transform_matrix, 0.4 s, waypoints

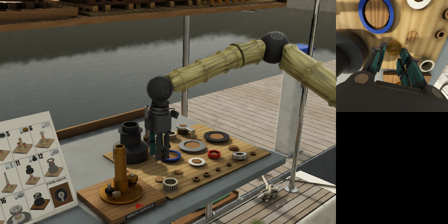R 788 -49 78, 0 0 -100, -80 61 0, 36. Camera 210 1055 684, 42 -84 -34, -89 -45 1
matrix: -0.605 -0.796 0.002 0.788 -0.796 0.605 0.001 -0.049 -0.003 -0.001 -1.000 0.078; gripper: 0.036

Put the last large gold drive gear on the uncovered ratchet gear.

matrix: -0.517 -0.856 0.001 0.792 -0.856 0.517 0.000 -0.014 -0.001 -0.001 -1.000 0.167; gripper: 0.032
